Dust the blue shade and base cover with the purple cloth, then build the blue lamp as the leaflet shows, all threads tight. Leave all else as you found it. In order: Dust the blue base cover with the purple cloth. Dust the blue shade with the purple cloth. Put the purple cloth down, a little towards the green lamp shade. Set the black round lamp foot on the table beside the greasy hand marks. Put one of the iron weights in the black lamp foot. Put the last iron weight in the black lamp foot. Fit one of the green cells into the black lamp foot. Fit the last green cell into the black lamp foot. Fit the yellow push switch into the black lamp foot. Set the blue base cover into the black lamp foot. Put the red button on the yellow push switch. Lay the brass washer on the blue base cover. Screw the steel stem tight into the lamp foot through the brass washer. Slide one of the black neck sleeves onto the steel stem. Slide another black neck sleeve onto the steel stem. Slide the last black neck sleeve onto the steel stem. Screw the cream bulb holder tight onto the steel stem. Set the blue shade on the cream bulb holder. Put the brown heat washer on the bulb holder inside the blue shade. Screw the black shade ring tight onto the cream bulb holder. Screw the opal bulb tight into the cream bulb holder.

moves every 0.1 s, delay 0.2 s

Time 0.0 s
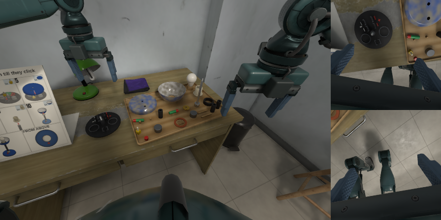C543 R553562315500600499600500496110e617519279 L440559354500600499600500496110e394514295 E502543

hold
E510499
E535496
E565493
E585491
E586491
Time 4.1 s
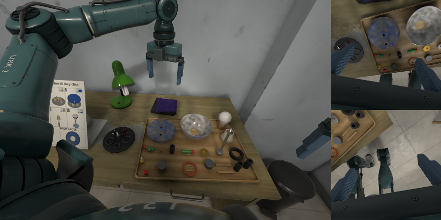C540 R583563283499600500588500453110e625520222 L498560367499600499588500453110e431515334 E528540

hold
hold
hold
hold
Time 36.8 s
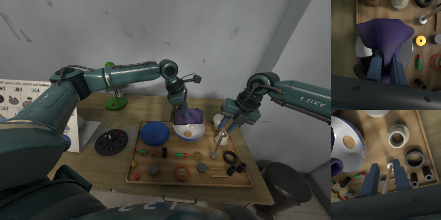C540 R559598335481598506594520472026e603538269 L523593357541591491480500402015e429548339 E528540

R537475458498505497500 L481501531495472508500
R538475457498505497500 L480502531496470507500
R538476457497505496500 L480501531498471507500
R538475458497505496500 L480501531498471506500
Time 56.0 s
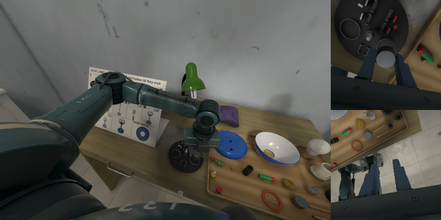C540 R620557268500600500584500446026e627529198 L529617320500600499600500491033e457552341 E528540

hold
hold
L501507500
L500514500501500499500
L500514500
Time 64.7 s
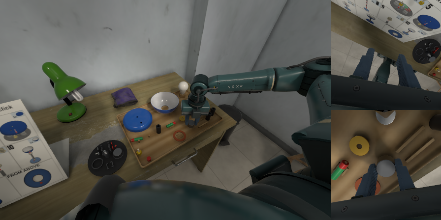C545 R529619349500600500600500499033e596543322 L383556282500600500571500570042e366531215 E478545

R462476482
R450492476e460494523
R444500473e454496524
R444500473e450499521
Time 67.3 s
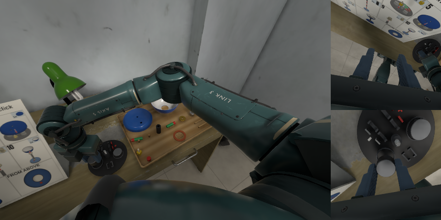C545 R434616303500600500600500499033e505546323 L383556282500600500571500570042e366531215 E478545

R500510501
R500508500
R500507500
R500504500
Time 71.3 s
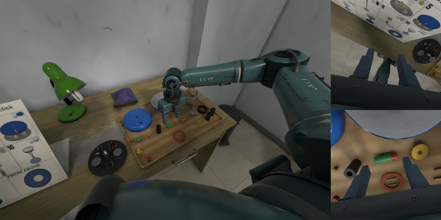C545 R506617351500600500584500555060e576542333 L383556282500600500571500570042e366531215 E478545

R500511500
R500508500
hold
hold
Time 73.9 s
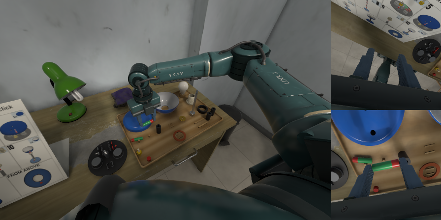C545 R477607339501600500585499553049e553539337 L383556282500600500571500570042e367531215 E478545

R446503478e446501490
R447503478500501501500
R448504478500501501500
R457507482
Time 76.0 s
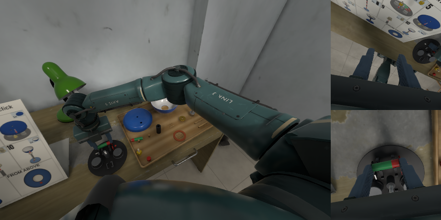C545 R435621322500600500587500550049e508549325 L383556282500600500571500570042e367531215 E478545

R500514500
R500515500
R500515501
R500516501
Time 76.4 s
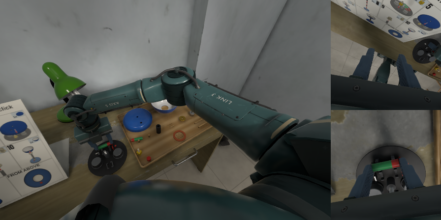C545 R435623322500600500587500549049e508550325 L383555282500600500571500570042e366531215 E478545

R500515501
R500510501
R500506500
R500505500
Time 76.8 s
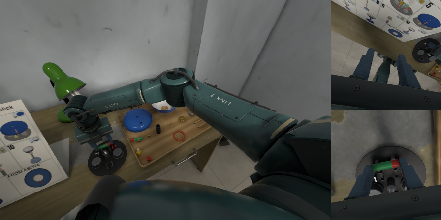C545 R435623322500600500587500549049e507550325 L383556282500600500571500570042e366531215 E478545

hold
hold
hold
R500501500
R500498500
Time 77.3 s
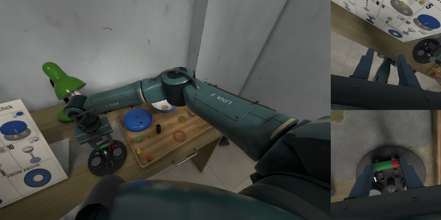C545 R435623322500600500587500549049e508550325 L383555282500600500571500570042e366531215 E478545

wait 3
R500498500
hold
hold
R500499500
R500500501500500500510
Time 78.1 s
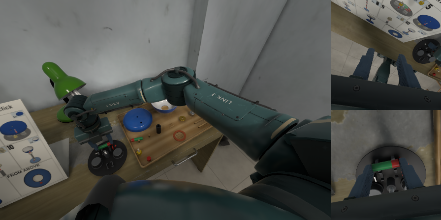C545 R435622321500600500587500549049e508550324 L383556282500600500571500570042e367531215 E478545

R500500500500500500509
R500500500
hold
R500500500
R500497500
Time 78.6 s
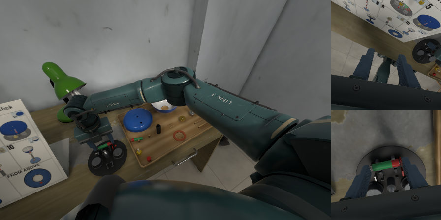C545 R435622322500600500587500549058e508550324 L383556282500600500571500570042e367531215 E478545

R500493500
hold
hold
hold
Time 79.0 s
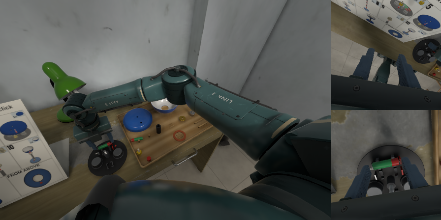C545 R435621322500600500587500549058e508549325 L383556282500600500571500570042e367531215 E478545

R500500500500500500478
hold
hold
hold
hold
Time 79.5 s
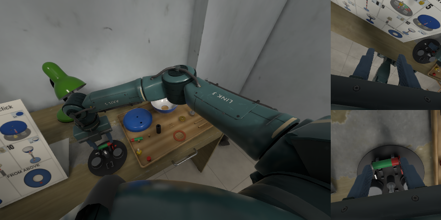C545 R435621322500600500587500549047e508549325 L383556282500600500571500570042e367531215 E478545

hold
R500504500
R500509500
R500510500
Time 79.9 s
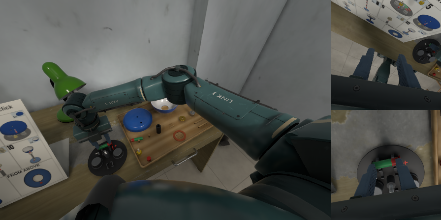C545 R435621322500600500587500549036e508549325 L383556282500600500571500570042e367531215 E478545

hold
R500506500
R500504500
R501497500
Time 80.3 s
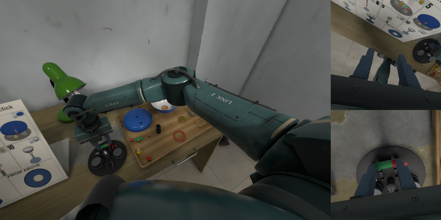C545 R435622322500600500587500549036e508550325 L383556282500600500571500570042e366531215 E478545

R503485500
R513477503500503500524
R531480508500507500500
R544484512500510500500
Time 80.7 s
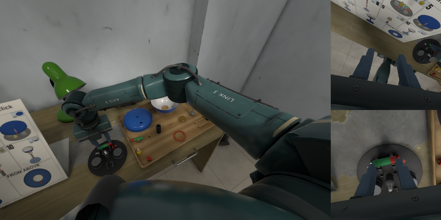C545 R436617322500600500588500548036e509548325 L383556282500600500571500570042e367531215 E478545

R547485513500511500500
R545486512500510500500
R540487510500509500500
R532490508499507500500
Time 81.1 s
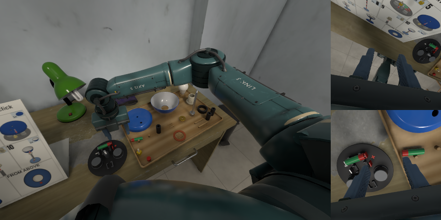C545 R455610327499600501594500535060e526542334 L383556282500600500571500570042e366531215 E478545

R520494505499505499500
R511497503500503499500
hold
hold
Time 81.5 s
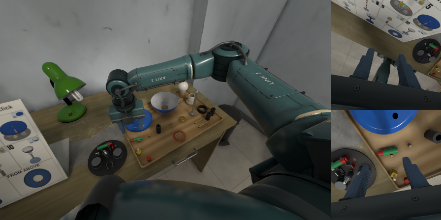C545 R467606330499600500597500526060e540539337 L383556282500600500571500570042e366531215 E478545

hold
R500512500
R500523500499501499500
R500526501
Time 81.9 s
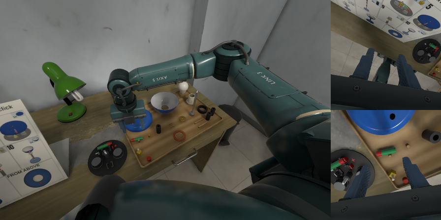C545 R467607330500600501597500525060e541538337 L383556282500600500571500570042e367531215 E478545

R500525501
R500521500
R499518500
R500513500
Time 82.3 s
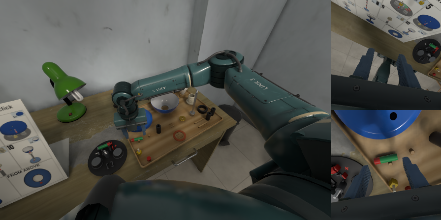C545 R468618330501600500597499524060e540544337 L383556282500600500571500570042e366531215 E478545

R500510500
R500505500
R500502500
hold
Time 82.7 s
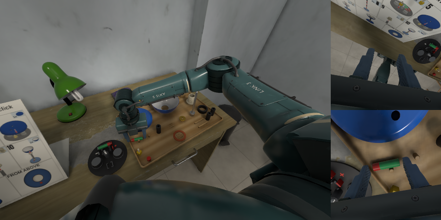C545 R467624330501600500597499524060e539548336 L383556282500600500571500570042e366531215 E478545

R500500500500500500460
R500500500500500500460
R500500500500500500460
R500500500500500500490
R500500500500500500490
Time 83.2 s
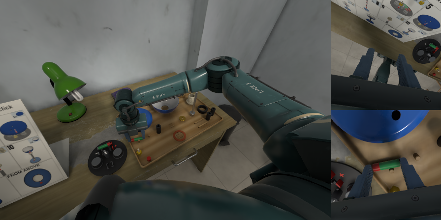C545 R467624330501600500597500524050e539548336 L383556282500600500571500570042e367531215 E478545

R500500500500500500490
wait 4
R500485500
R500472499500502500500e503481502
R495472497500514500500 Le500500501
R490479495500527500500e493491499
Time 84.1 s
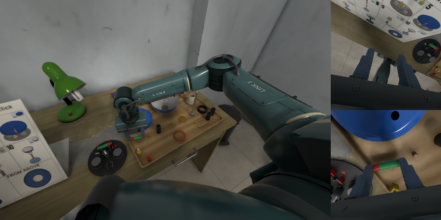C545 R467619330500600500597500524049e539546336 L383555282500600500571500570042e367531215 E478545

R486487494500537500500e488499498
R485496493500543500500e486499498
R484496493501545501500e485497498
R484496492501546501500
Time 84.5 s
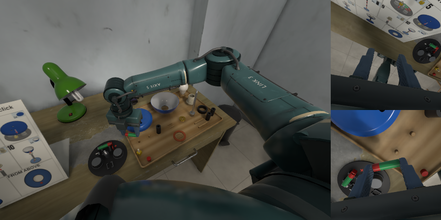C545 R463612328501600499598499479049e536542336 L383556282500600500571500570042e366531215 E478545

R484496492500546501500
R484497492500546500500
R483497492500547500500
R483497493500547501500
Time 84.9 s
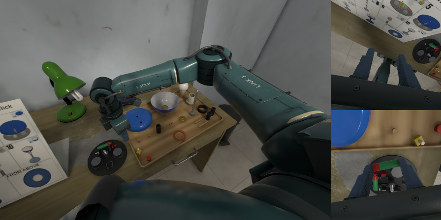C545 R456609325500600500561500421049e529540335 L383555282500600500571500570042e366531215 E478545

R484497493500546501500
R484497492500546501500
R484497492500546501500
R484496492500546501500
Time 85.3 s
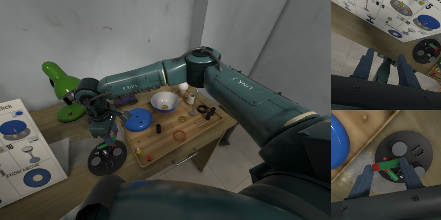C545 R448608321500600500494500400049e522540332 L383555282500600500571500570042e366531215 E478545

R484496493500547500500
R484498493500544500500
R488508494500534501500
R493517496500522501500
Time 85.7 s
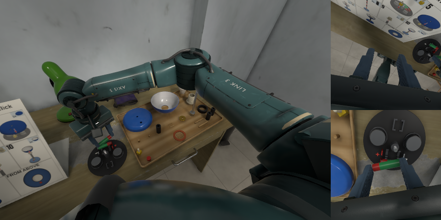C545 R441607318500600500430500428049e515540329 L383555282500600500571500570042e366531215 E478545

R496519499500511500500
R499516500
R500509500
hold
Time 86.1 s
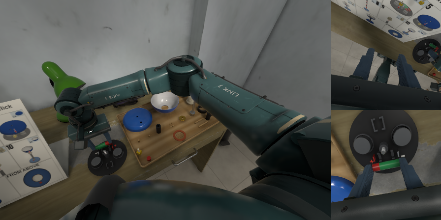C545 R438613316500600500413500451049e511543327 L383555282500600500571500570042e367531215 E478545

hold
hold
R501505500500501500500
R501511499
R500511499
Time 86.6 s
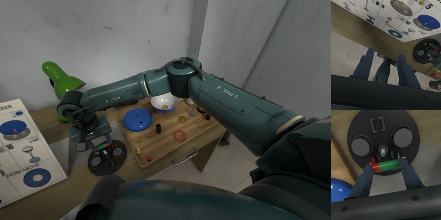C545 R438615316500600500413500451049e511545327 L383555282500600500571500570042e367531215 E478545

R500508500
R500507500
R500506500
hold
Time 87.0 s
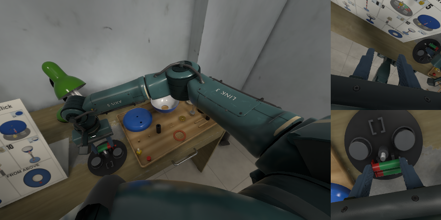C545 R438619316500600500413500451049e511547326 L383555282500600500571500570042e367531215 E478545

hold
hold
R500507500
R500514500
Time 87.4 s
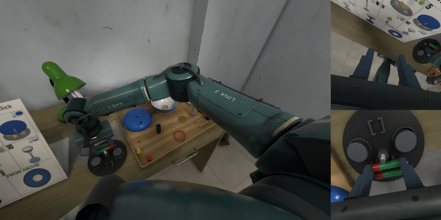C545 R438620316500600500413500451049e510548326 L383555282500600500571500570042e367531215 E478545

R500516500
R500516500
R500516500
hold
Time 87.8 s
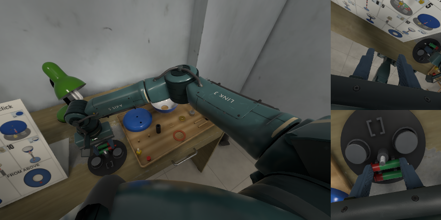C545 R438622316500600500413500451049e510549326 L383555282500600500571500570042e366531216 E478545

R500511500
R500507500
R500506500
hold
hold
